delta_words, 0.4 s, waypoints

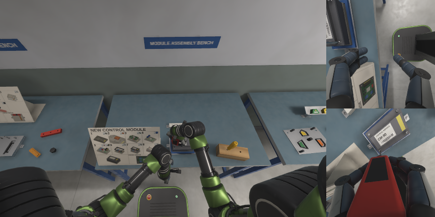R 79 773 307, 0 100 1, 88 0 -48, 35, tips 0 -28 144, 12 24 146, -12 25 146. L 37 861 158, 25 95 19, -14 23 -96, 58, tips 0 38 145, 12 -37 147, -12 -37 146. Base. Camera 968, 0 82 58, 100 0 0

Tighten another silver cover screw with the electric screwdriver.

R down 6 near 1 tipaway 0 close 15t500536484i500467484m500466484 L near 1 open 1t500500500i500499500m500499500 B500500500
